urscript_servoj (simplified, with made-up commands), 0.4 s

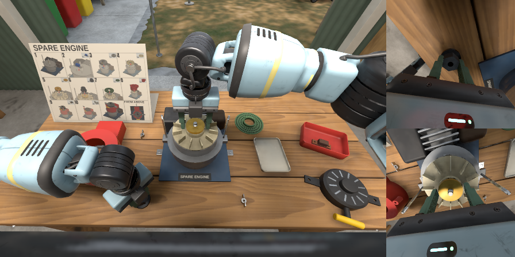R joints 114 13 -90 89 -91 91 -103, 493 -6 167, 0 0 -100, -1 -100 0, 62. L joints 96 44 -101 132 64 -82 142, 324 159 27, 0 0 -100, 77 -63 0, 34. Torso joints 424. Base. Head 0 52. Camera 180 0 546, 62 0 -79, 0 -100 0
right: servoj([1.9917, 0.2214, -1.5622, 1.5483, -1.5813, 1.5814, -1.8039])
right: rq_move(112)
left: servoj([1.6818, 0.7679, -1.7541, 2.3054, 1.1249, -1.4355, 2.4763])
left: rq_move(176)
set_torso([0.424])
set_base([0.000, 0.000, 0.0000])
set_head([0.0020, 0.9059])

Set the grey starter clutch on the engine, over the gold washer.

right: servoj([2.0356, 0.2436, -1.5298, 1.5381, -1.5391, 1.6247, -1.8355])
right: rq_move(111)
left: servoj([1.7756, 0.7382, -1.6952, 2.3229, 1.2557, -1.4884, 2.5344])
left: rq_move(203)
set_base([0.000, 0.000, 0.0001])
